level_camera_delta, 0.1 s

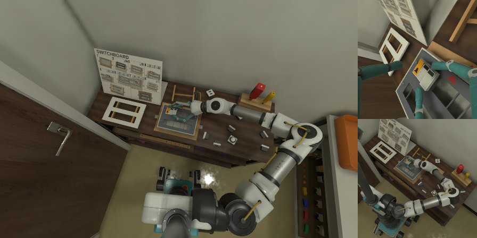R -36 855 391, -79 58 20, 57 81 -13, 61, tips 0 -38 199, 31 20 200, -29 21 200. Base. Camera 953, -1 93 36, 100 1 0

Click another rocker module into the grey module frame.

R496492511497503468501t500500500i501499500m497498500 B500500500
